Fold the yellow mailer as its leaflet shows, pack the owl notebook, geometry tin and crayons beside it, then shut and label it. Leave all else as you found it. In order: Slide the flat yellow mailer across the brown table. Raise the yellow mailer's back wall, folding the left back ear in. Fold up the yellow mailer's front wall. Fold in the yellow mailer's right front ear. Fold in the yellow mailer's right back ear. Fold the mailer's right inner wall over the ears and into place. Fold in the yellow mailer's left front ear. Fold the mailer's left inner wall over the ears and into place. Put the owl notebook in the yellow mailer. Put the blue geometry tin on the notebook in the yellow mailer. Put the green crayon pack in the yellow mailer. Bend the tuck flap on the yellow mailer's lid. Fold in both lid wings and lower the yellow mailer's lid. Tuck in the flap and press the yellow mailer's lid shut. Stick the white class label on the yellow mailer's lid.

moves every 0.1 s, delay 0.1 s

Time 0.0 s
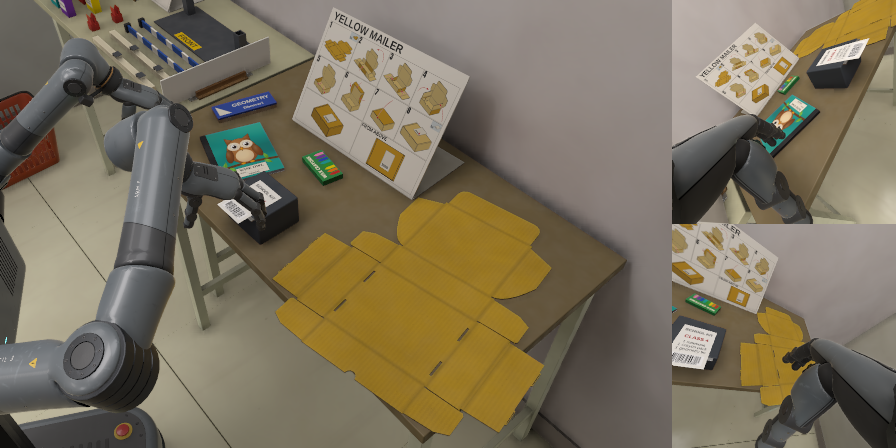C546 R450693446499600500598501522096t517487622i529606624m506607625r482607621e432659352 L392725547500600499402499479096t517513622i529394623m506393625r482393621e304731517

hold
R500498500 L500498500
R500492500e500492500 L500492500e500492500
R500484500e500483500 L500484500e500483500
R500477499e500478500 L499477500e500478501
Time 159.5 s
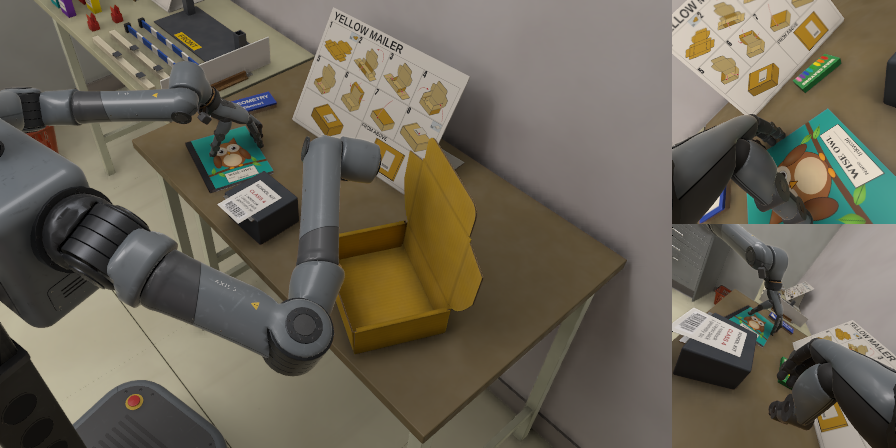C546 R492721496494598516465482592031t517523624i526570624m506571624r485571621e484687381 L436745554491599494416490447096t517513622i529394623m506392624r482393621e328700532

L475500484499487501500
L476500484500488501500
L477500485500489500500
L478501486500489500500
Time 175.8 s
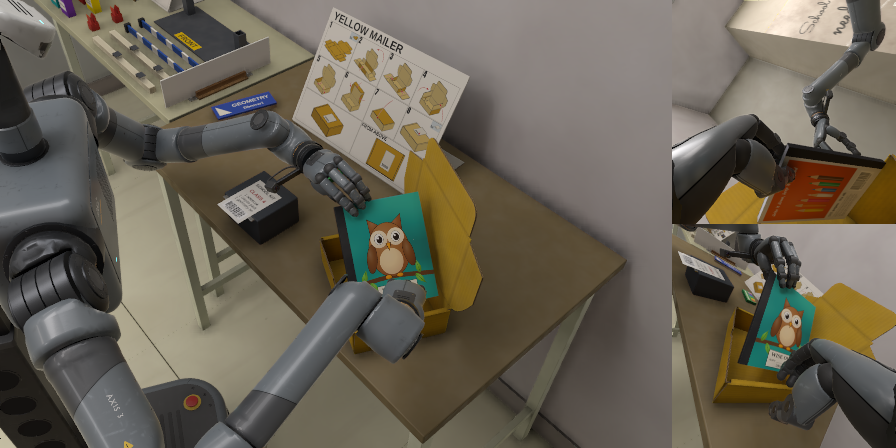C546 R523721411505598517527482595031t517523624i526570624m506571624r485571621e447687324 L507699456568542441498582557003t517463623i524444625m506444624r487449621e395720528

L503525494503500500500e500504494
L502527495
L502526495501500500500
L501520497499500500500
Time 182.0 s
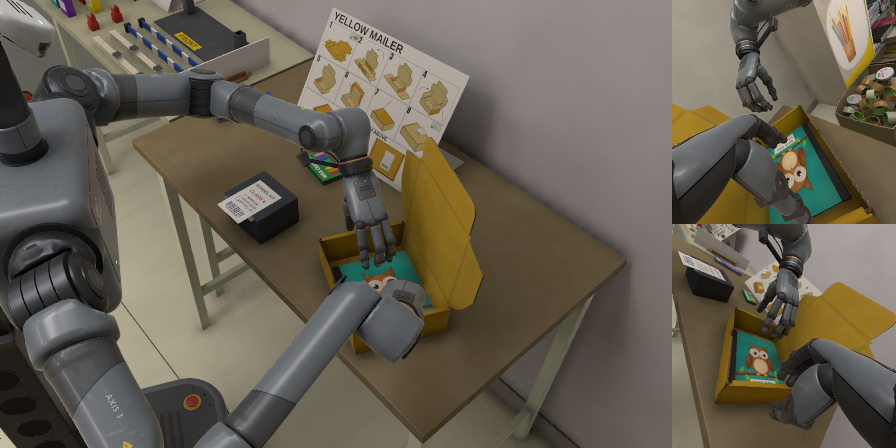C546 R522721411505598517527482595031t517523624i526570624m506571624r485571621e447688324 L510723456503600494466507594092t517509623i528403626m506399625r483398621e430688532

hold
L499499504t500495501i500499499m500503500r500503500
L495497519501498500500t500493501i500504499m500509500r501509500e491495512
L491495535501497501500i499506499m500510500r501510500e482493521
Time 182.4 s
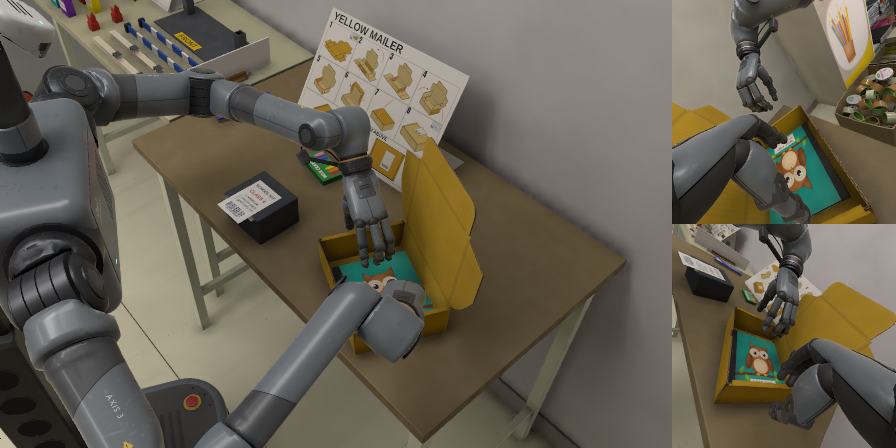C546 R523721411505598517527482595031t517523624i526570624m506571624r485571621e447687324 L509722460503600494465506593084t517504624i528404627m506402625r483402621e428687535

L488493545501496501500t500496500i500505498m500505500r500504500
L487492549502495501500t500498500i500499499m500503500r500503500
L487492551502495501500t500498500i500500499
L486492550502496501500t500497500
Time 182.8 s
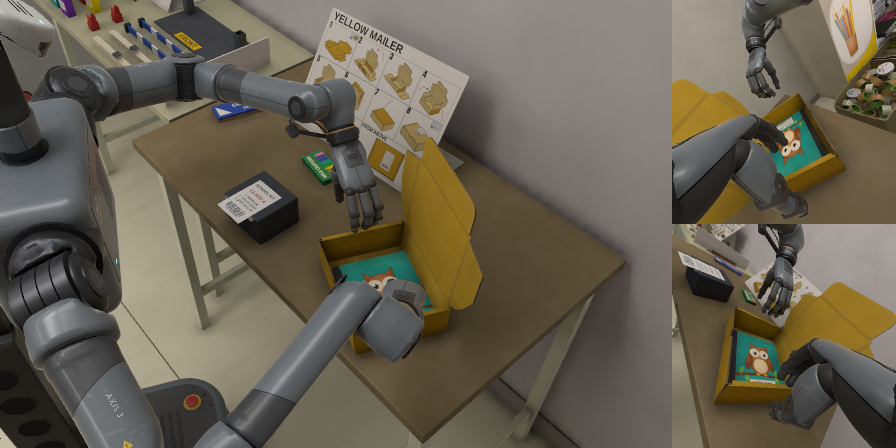C546 R522721411505598517527482595031t517523624i526570624m506571624r485571621e447688324 L505719478502600496459504591075t517500624i528408625m506408625r483408621e420685543

L485494550502496501500
L483495549502496501500t500501500i500501500
L482496549501497502500t500496500i500504500m500503499e471487516
L480498548501498501500t500499500i500500501m500501500e471486514
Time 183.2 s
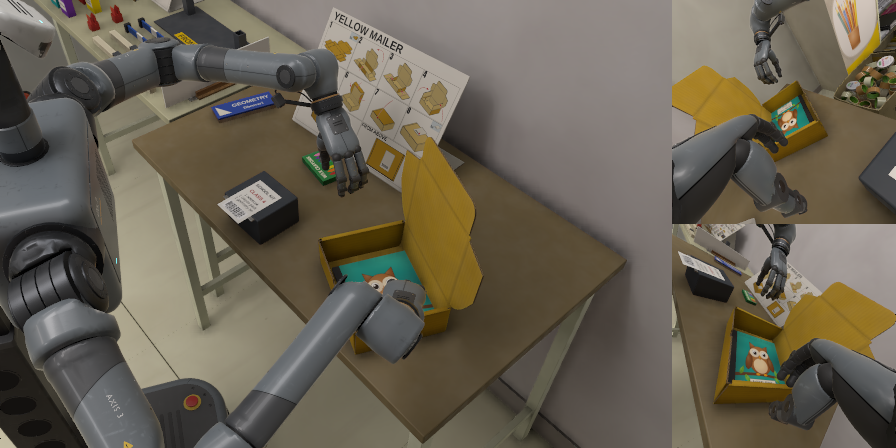C546 R522721411505598517527482595031t517523624i526570624m506571624r485571621e447688324 L497717503501600499453502588072t517498624i527410625m506410625r483409621e404679553

L478500548501499501500t500497500i500502500m500501500
L476501547t500501499i500498500m500499500
L475503546501500501500
L474505545
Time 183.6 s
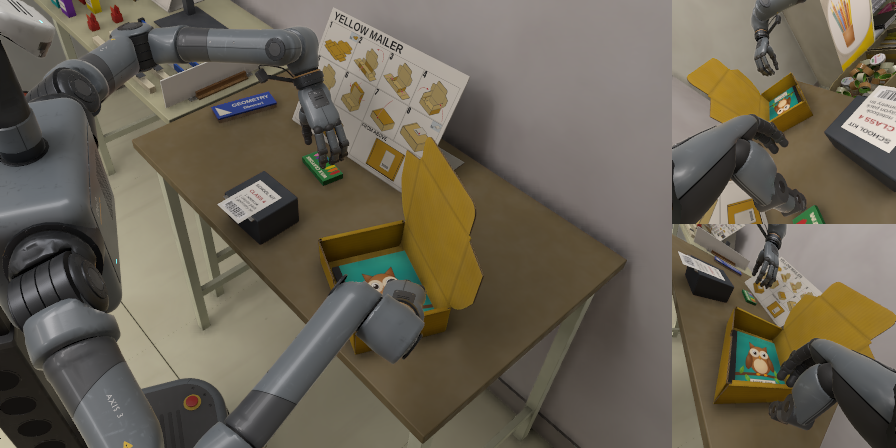C546 R522721411505598517527482595031t517523624i526570624m506571624r485571621e447687324 L488717522500600499452501588069t517496624i527411625m506410624r483409621e393675557

L473505545
L472505544500501500500
L472505544e477486502
L472506544501501501500e480486501
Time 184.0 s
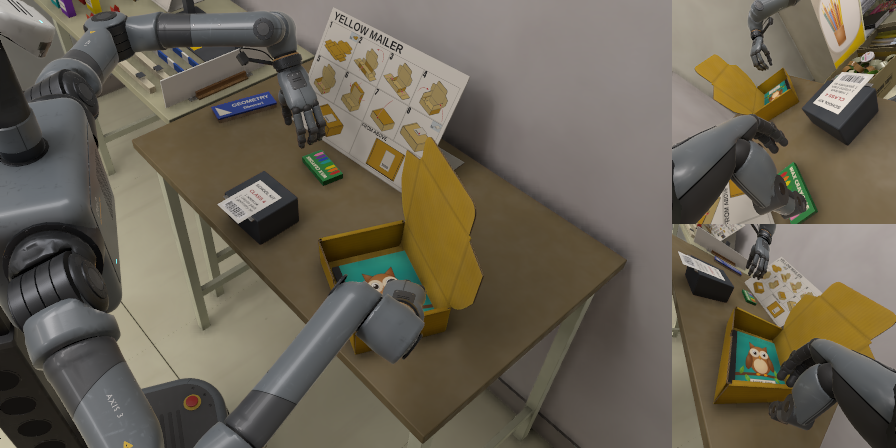C546 R522721411505598517527482595031t517523624i526570624m506571624r485571621e447687324 L474720544501600500453501588071t517497623i528410625m506410624r483409621e378669559

L472506544501501501500e483489500
L473506544500501501500e488489500
L473505545e489491500
L473505545500501500500
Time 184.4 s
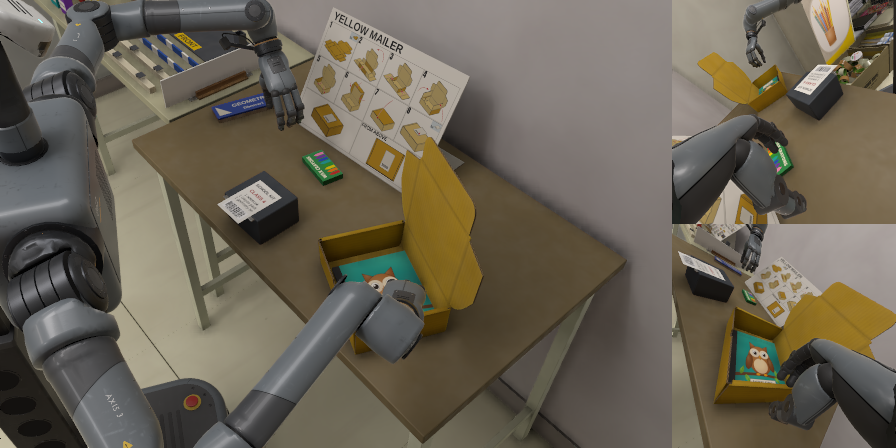C546 R522721411505598517527482595031t517523624i526570624m506571624r485571621e447687324 L464722562500600500454500589071t517497623i528410625m506410624r483409621e373665559

L472505544
L472506544501501501500
L472505545501501501500
L472506544
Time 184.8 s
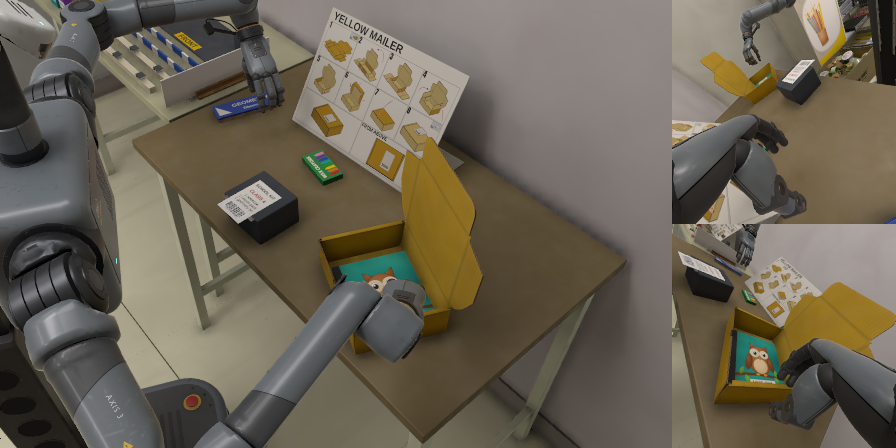C546 R522721411505598517527482595031t517523624i526570624m506571624r485571621e447688324 L450724584500600500455500589071t517497623i528410625m506410624r483409621e370665559

L473506544500501500500
L474508542
L479515534
L486521524501501501500
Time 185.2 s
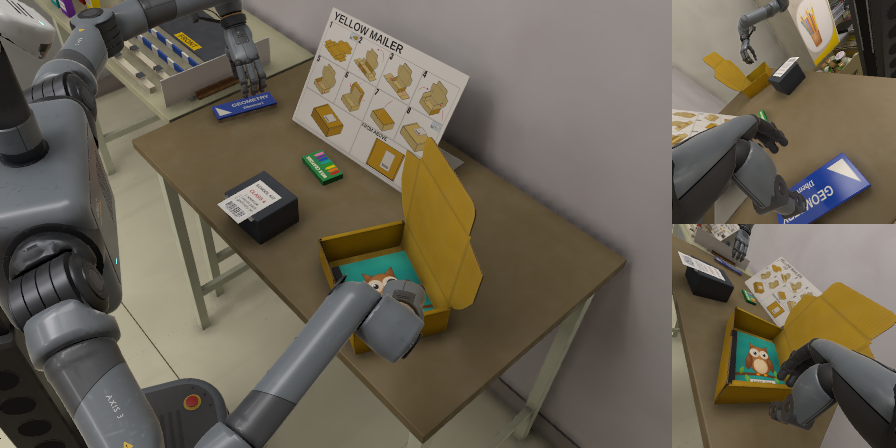C546 R522721411505598517527482595031t517523624i526570624m506571624r485571621e447688324 L439729602501600499456501590071t517497623i528410625m506410624r483409621e376670559

L493526512e515510499
L499525503
L501514500
hold
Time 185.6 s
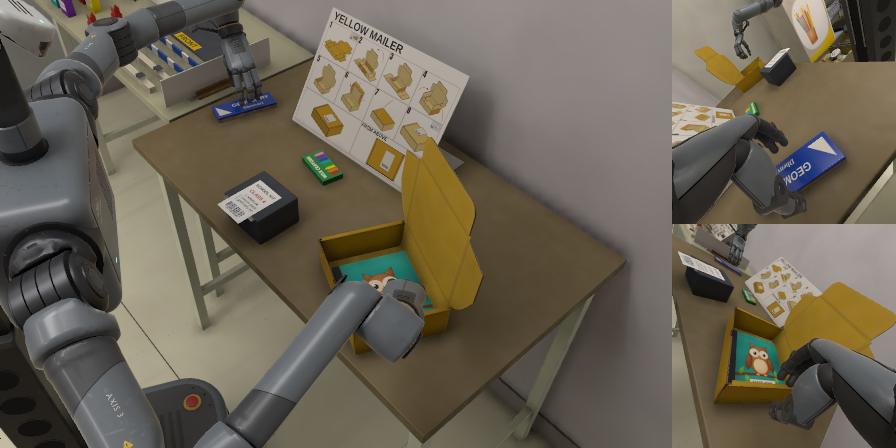C546 R522721411505598517527483595031t517523624i526570624m506571624r485571621e447687324 L437738605500600500457500590071t517497623i528410625m506410624r483409621e381674559

hold
hold
L501506497
L501511495500501500500
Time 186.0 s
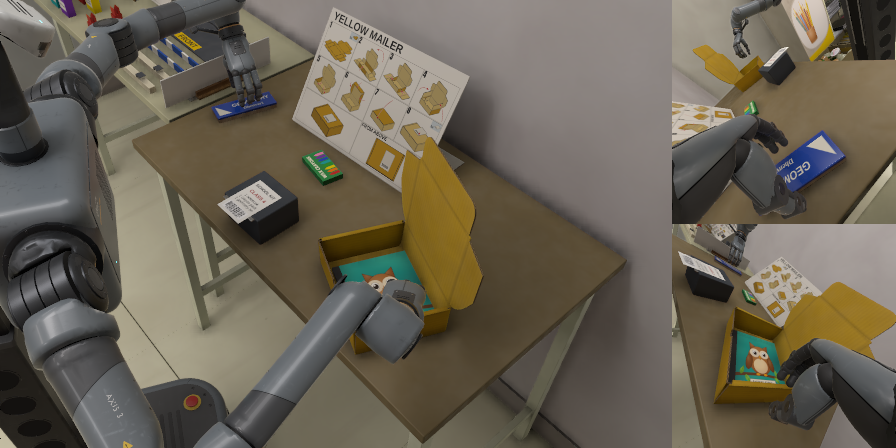C546 R522721411505598517527482595031t517523624i526570624m506571624r485571621e447687324 L437738605500600500457500590071t517497623i528410625m506410624r483409621e381674559

L501514496
L501515498
L500514500
L500512500
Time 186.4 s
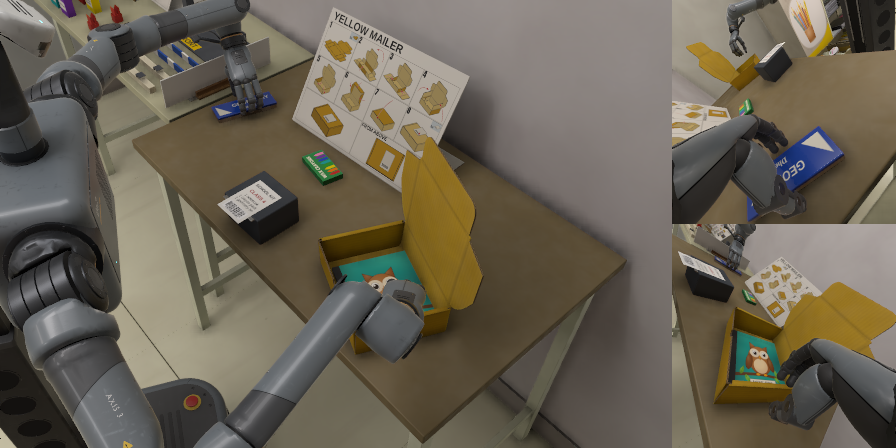C546 R522721411505598517527482595031t517523624i526570624m506571624r485571621e447687324 L437745603500600500458500591071t517497623i528410625m506410624r483409621e381677558

L500507500
hold
hold
hold
Lt500493500i500505500m500505500r500505500
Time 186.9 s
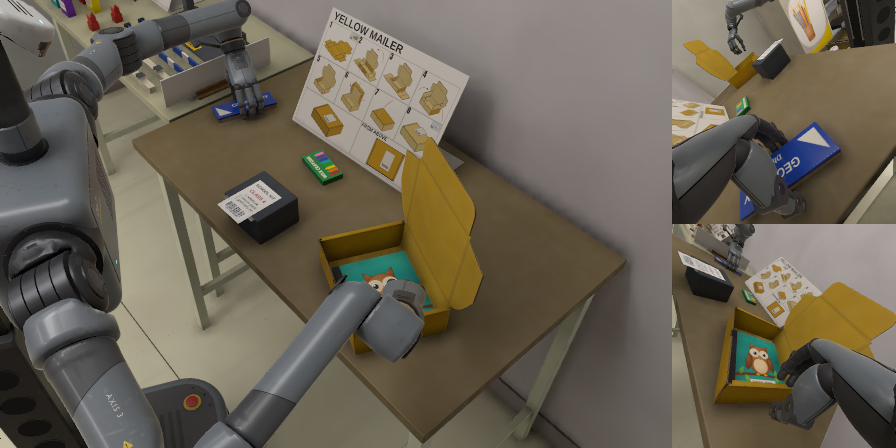C546 R522721411505598517527482595031t517523624i526570624m506571624r485571621e447687324 L437747603500600500458500591071t517497623i528410625m506410624r483409621e382678558

hold
Lt500493500i500505500m500505500r500505500
Lt500494500i500505500m500505500r500505500
Li500505500m500505500r500505500
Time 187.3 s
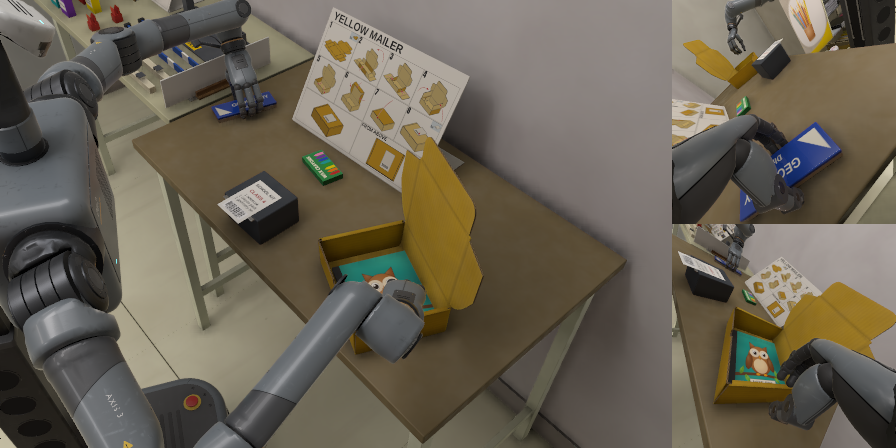C546 R522721411505598517527482595031t517523624i526570624m506571624r485571621e447687324 L437747603500600500458500591057t517489623i527415625m506415624r484415621e382678558

Lt500495500i500505500m500505500r500505500
Lt500497500i500501500m500501500r500505500
Lt500489500i500504500m500501500r500501500
Lt501481498i499508499m500503499r500502500
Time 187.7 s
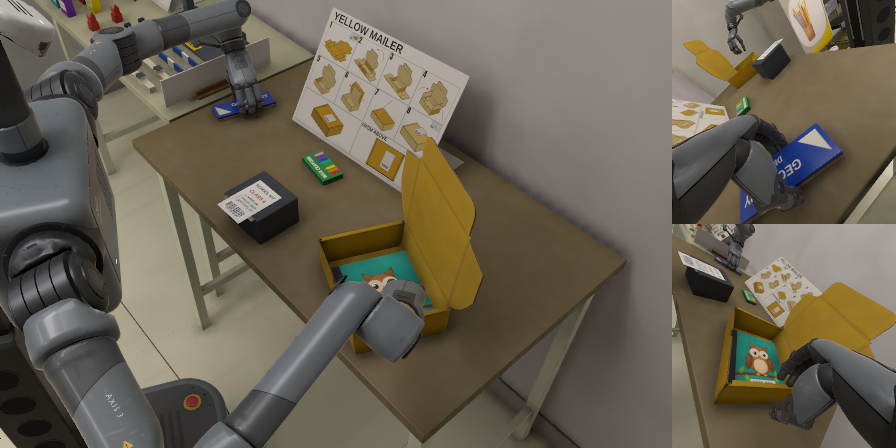C546 R522721411505598517527482595031t517523624i526570624m506571624r485571621e447687324 L437747603500600500458500591055t517489623i527418625m506417625r484418621e382678558

Lt501480497i499509499m500504499
Lt501480497i499511499m500506499
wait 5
L500491500
L500481499
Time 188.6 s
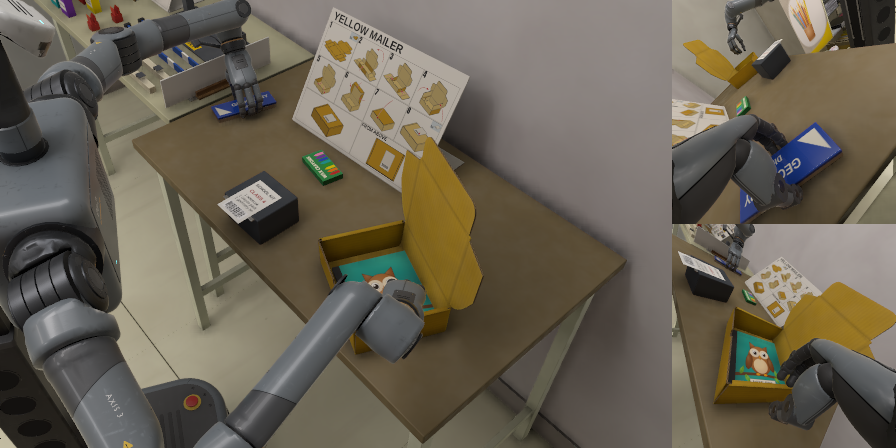C546 R522721411505598517527482595031t517523624i526570624m506571624r485571621e447687324 L437747603500600500458500591053t517487623i527418625m506417624r484417621e382678558

L501473497500499500500
L503471492
L511475479500496500500e479481503
L519482465500493500500e473478501
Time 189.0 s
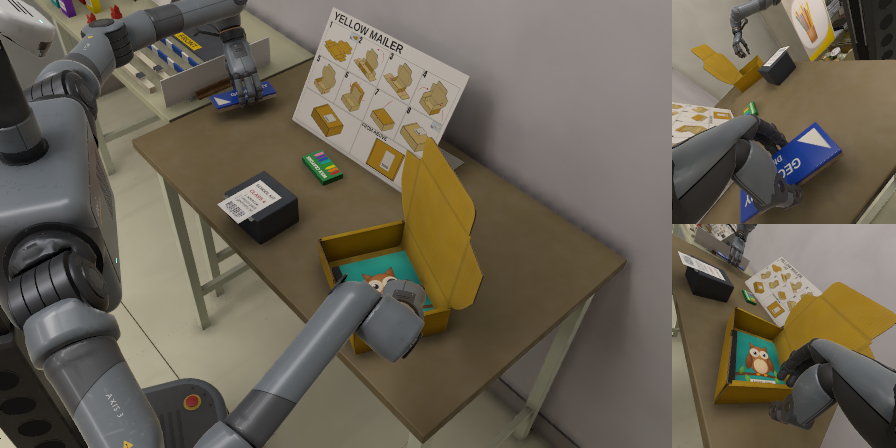C546 R522721411505598517527483595031t517523624i526570624m506571624r485571621e447688324 L439736601500600500456500590053t517487623i527418625m506417624r484417621e374671559

L523485456500492500500e477478500
L525487452499491500500e481478499
L526489451499490499500e487477499
L526489451499490499500
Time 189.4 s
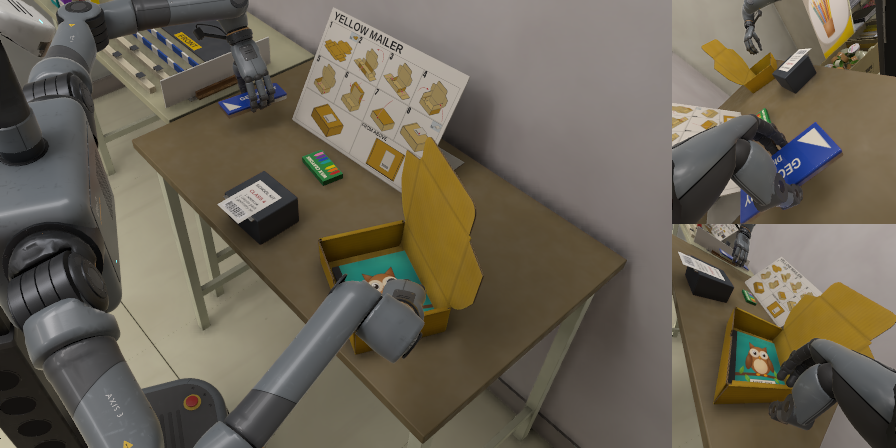C546 R522721411505598517527482595031t517523624i526570624m506571624r485571621e447687324 L447730584499600501446499584053t517487623i527418625m506417624r484417621e367663559

L526489451499490499500
L525491452500490499500
L526491452500490499500
L526492452499489499500
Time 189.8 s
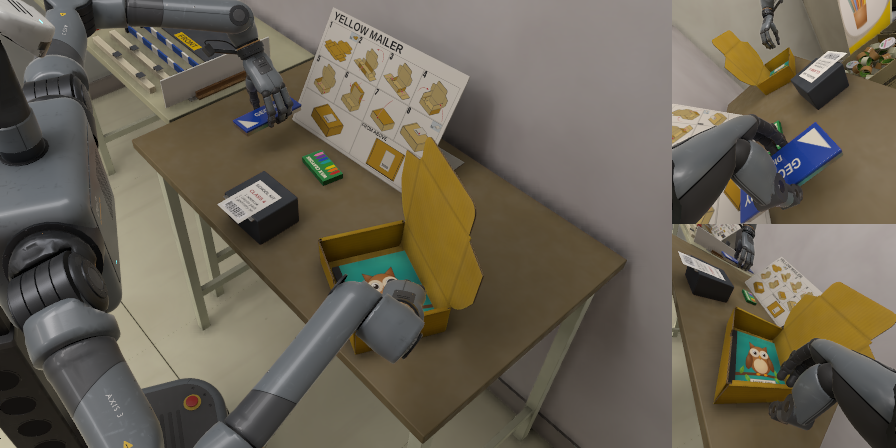C546 R522721411505598517527483595031t517523624i526570624m506571624r485571621e447687324 L460725560499600501433499574053t517487623i527418625m506417624r484417621e364654558

L527493452499488499500
L527494452500488499500
L527494451500488499500
L526495451500488499500
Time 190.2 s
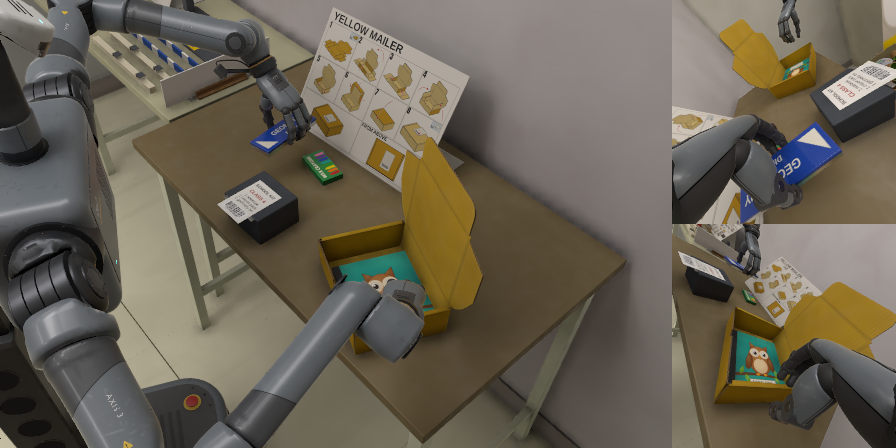C546 R522721411505598517527483595031t517523624i526570624m506571624r485571621e447687324 L471723539499600500421499561053t517487623i527418625m506417624r484417621e368657559

L527496452500487499500
L527496452499487499500
L527496451499487499500
L527497451500487499500
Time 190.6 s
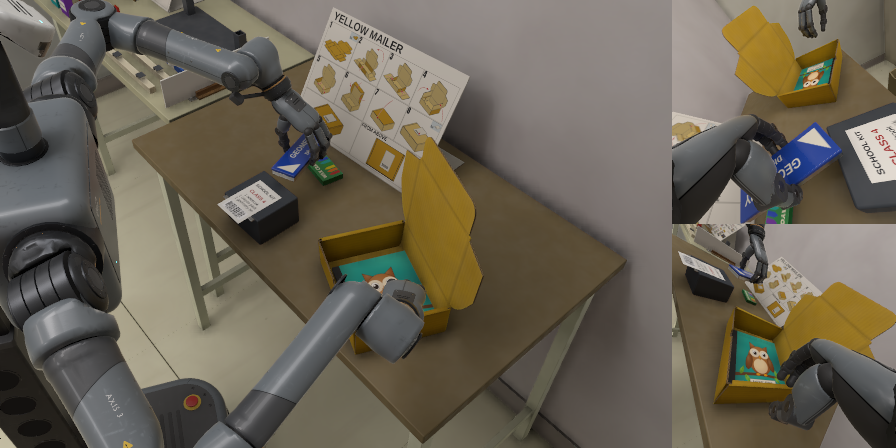C546 R522721411505598517527483595031t517523624i526570624m506571624r485571621e447687324 L483721517499600500411499545053t517487623i527418625m506417624r484417621e380670559

L527498451500487499500
L527499451500486499500
L526499451500486499500
L526500451500486499500
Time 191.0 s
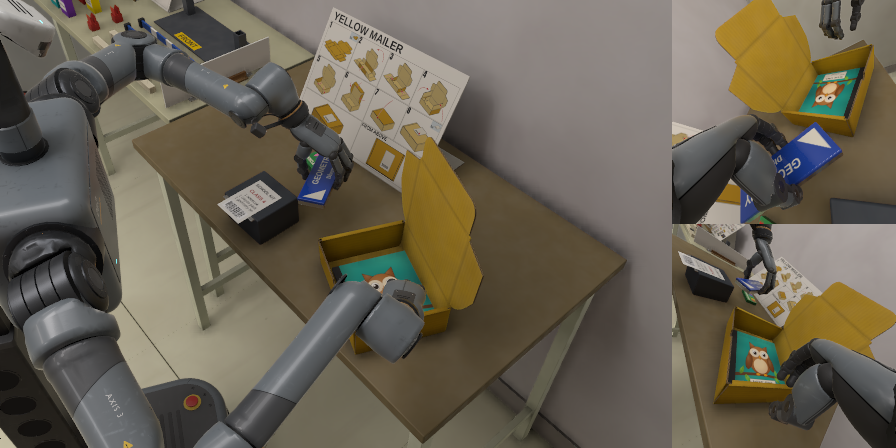C546 R522721411505598517527483595031t517523624i526570624m506571624r485571621e447687324 L493720498499600500404499528053t517487623i527418625m506417624r484417621e395681555

L526502452500485499500
L526502451500485499500e549515466
L526503451499485500500e548510462
L526504452499484500500e545508457
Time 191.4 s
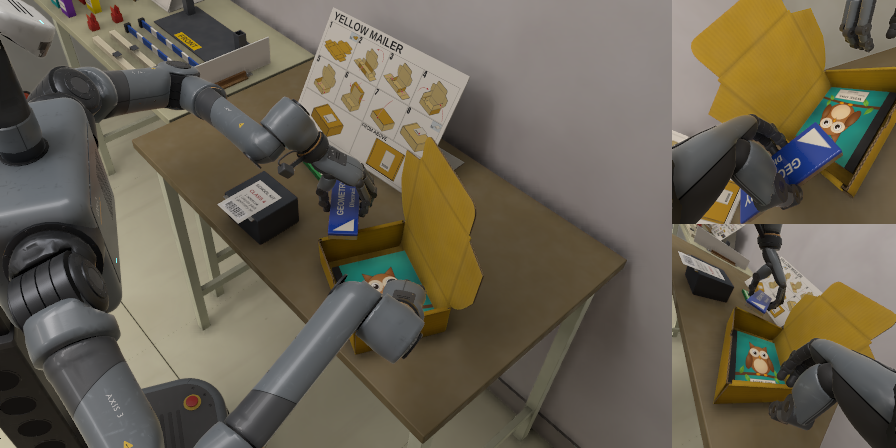C546 R522721411505598517527483595031t517523624i526570624m506571624r485571621e447688324 L506721474500600500400500503053t517487623i527418625m506417624r484417621e422692537

L526505452500484499500e541505453
L525504453500485499500e536501451
L521504460500487500500e529499454
L516504469500490500500e521497463
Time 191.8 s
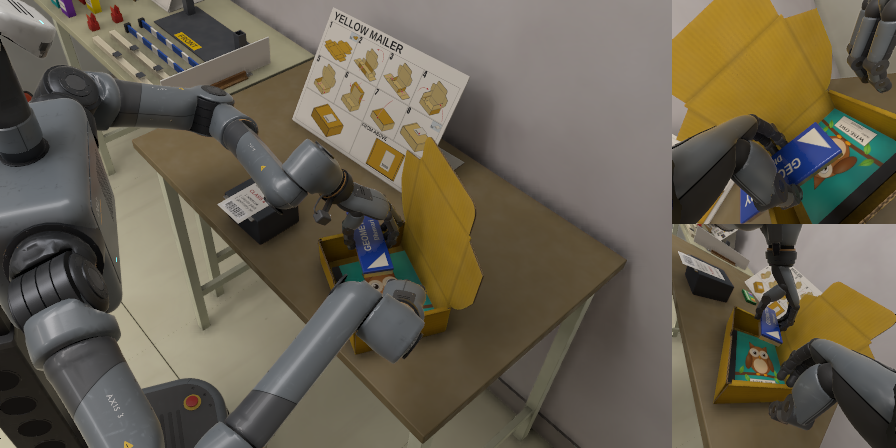C546 R522721411505598517527483595031t517523624i526570624m506571624r485571621e447687324 L516723455500600500402500482053t517487623i527418625m506417624r484417621e435693521

L509502483500494499500
hold
hold
hold
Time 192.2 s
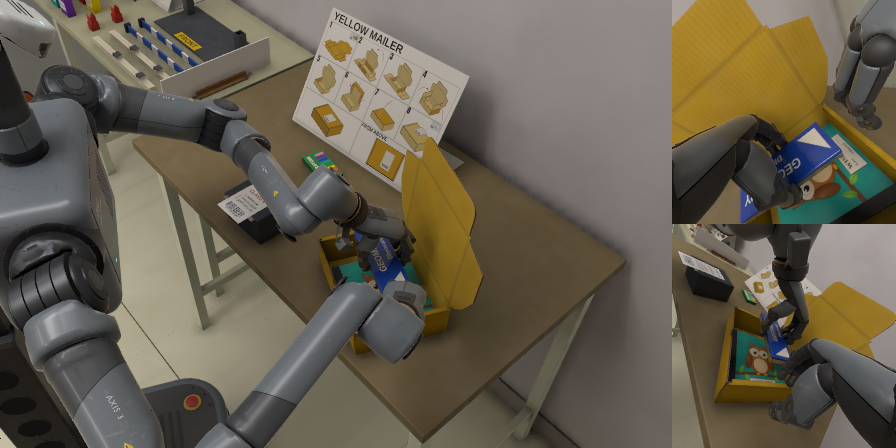C546 R522721411505598517527482595031t517523624i526570624m506571624r485571621e447687324 L520724446500600501404500472053t517487623i527418625m506417624r484417621e441692511

hold
hold
L500517499
L500534500
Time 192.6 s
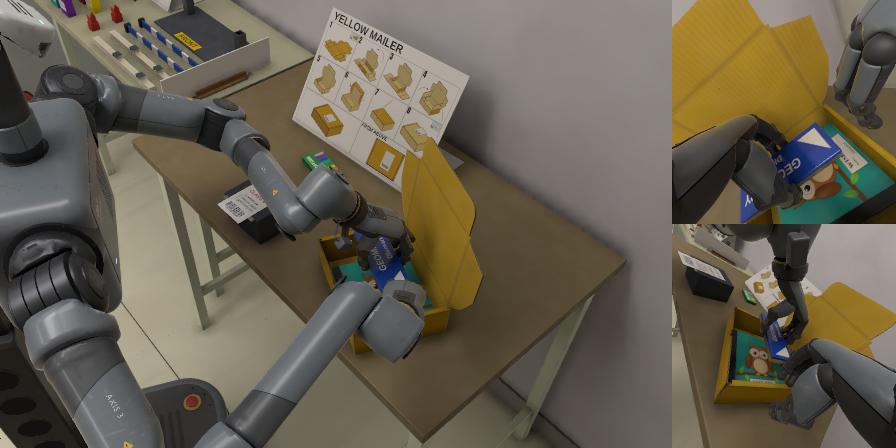C546 R522721411505598517527482595031t517523624i526570624m506571624r485571621e447687324 L520724446500600500404500472053t517487623i527418625m506417624r484417621e441692511

L500539500
L500535500
L500526500
L500515500
